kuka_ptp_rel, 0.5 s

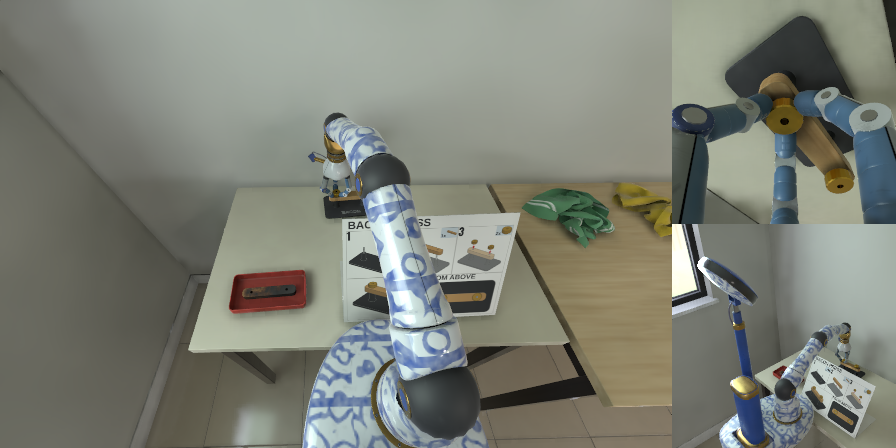R joints -11 60 4 50 -3 69 73, 672 140 941, 0 1 -100, 51 -86 -1, 21, tips 0 -18 146, 17 7 146, -16 11 145. Torso joints 577. Base. Head -1 52. Camera 16 150 1595, 62 -1 -79, -1 -100 0

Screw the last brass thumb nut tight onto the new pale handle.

PTP_REL {A1 0.07, A2 0.13, A3 0.23, A4 -0.40, A5 -0.25, A6 0.34, A7 -1.27}
GRIP(24.0)
SET_thumb({thumb_x -1.0, thumb_y -14.1, thumb_z 6.0})
SET_index({index_x 23.8, index_y 2.8, index_z 11.0})
SET_middle({middle_x -11.6, middle_y 17.8, middle_z 8.8})
